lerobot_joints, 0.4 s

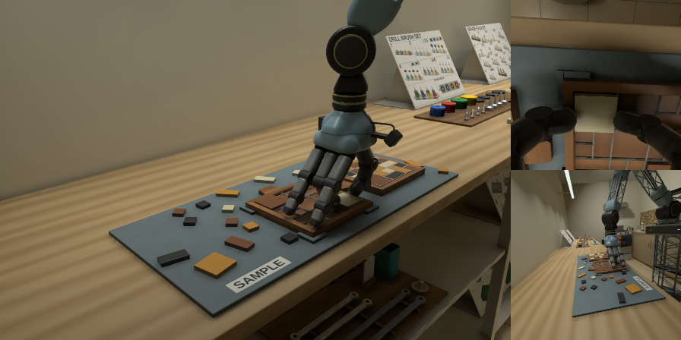R joints 11 39 14 117 -19 26 -57, 639 7 30, 0 1 -100, 29 96 1, 38, tips 0 -33 158, 30 117 164, 0 29 160, -30 120 161. Torso joints 556. Camera 378 738 376, 50 -79 -35, -85 -52 -3
{"j1.pos": 11.0, "j2.pos": 38.7, "j3.pos": 14.0, "j4.pos": 116.7, "j5.pos": -18.5, "j6.pos": 26.5, "j7.pos": -56.6, "grip.pos": 25, "thumb_x.pos": 0.0, "thumb_y.pos": -32.9, "thumb_z.pos": 158.0, "index_x.pos": 30.3, "index_y.pos": 116.6, "index_z.pos": 163.6, "middle_x.pos": 0.0, "middle_y.pos": 28.9, "middle_z.pos": 160.2, "ring_x.pos": -30.3, "ring_y.pos": 119.8, "ring_z.pos": 161.5, "t1.pos": 556.3}

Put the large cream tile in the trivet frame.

{"j1.pos": 11.3, "j2.pos": 38.0, "j3.pos": 14.4, "j4.pos": 116.7, "j5.pos": -18.3, "j6.pos": 27.1, "j7.pos": -56.8, "grip.pos": 27, "thumb_x.pos": 0.0, "thumb_y.pos": -33.9, "thumb_z.pos": 157.9, "index_x.pos": 30.3, "index_y.pos": 116.8, "index_z.pos": 164.4, "middle_x.pos": 0.0, "middle_y.pos": 29.9, "middle_z.pos": 160.2, "ring_x.pos": -30.3, "ring_y.pos": 120.0, "ring_z.pos": 161.4, "t1.pos": 556.4}
